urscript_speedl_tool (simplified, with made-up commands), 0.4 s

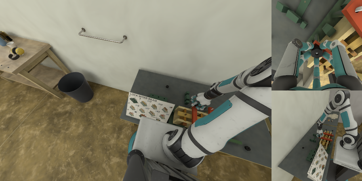R 520 745 299, -1 100 -1, -53 -1 -85, 37, tips 0 -27 145, 25 -7 145, 15 22 145, -16 21 145, -25 -9 145. Base. Camera 950, 0 86 50, 100 0 0

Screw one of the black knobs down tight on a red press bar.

speedl(in_tool([0.000, -0.001, 0.005, 0.00, 0.00, 0.00]), a=5)
rq_move(196)
set_thumb([0.000, 0.002, -0.001])
set_index([0.000, 0.000, 0.000])
set_middle([0.000, 0.000, 0.000])
set_ring([0.000, 0.000, 0.000])
set_little([0.000, 0.000, 0.000])
set_base([0.000, 0.000, 0.000])
